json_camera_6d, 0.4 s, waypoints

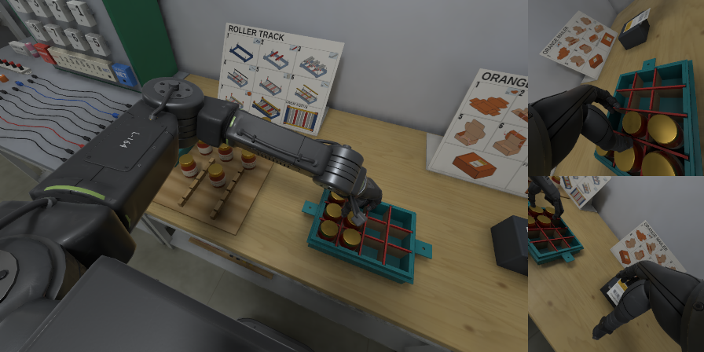R 507 177 294, 0 61 79, 14 -78 61, 81, tips 13 -10 103, 18 89 104, 3 90 105, -11 90 102, -24 88 86. L 220 78 550, 0 61 79, -93 29 -22, 51, tips 12 -6 104, 20 -70 105, 5 -70 106, -8 -35 49, -18 -34 44. Base. Head 23 52. Camera 585, 0 -61 -79
{"right": {"position": [0.507, 0.177, 0.294], "rotation": [-0.990, -0.110, 0.088, 0.141, -0.783, 0.606], "gripper": 0.081, "thumb": [0.013, -0.010, 0.103], "index": [0.018, 0.089, 0.104], "middle": [0.003, 0.090, 0.105], "ring": [-0.011, 0.090, 0.102], "little": [-0.024, 0.088, 0.086]}, "left": {"position": [0.220, 0.078, 0.550], "rotation": [0.369, 0.736, -0.567, -0.929, 0.293, -0.224], "gripper": 0.051, "thumb": [0.012, -0.006, 0.104], "index": [0.020, -0.070, 0.105], "middle": [0.005, -0.070, 0.106], "ring": [-0.008, -0.035, 0.049], "little": [-0.018, -0.034, 0.044]}, "base": [0.000, 0.000, 0.000], "head": [0.399, 0.909]}

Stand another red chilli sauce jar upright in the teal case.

{"right": {"position": [0.506, 0.177, 0.294], "rotation": [-0.990, -0.109, 0.089, 0.141, -0.783, 0.606], "gripper": 0.081, "thumb": [0.013, -0.010, 0.103], "index": [0.018, 0.089, 0.104], "middle": [0.003, 0.090, 0.105], "ring": [-0.011, 0.090, 0.102], "little": [-0.024, 0.088, 0.086]}, "left": {"position": [0.077, -0.011, 0.591], "rotation": [0.369, 0.736, -0.568, -0.930, 0.292, -0.225], "gripper": 0.060, "thumb": [0.012, -0.003, 0.104], "index": [0.020, -0.075, 0.105], "middle": [0.005, -0.075, 0.106], "ring": [-0.008, -0.034, 0.055], "little": [-0.018, -0.033, 0.049]}, "base": [0.000, 0.000, 0.000], "head": [0.399, 0.909]}
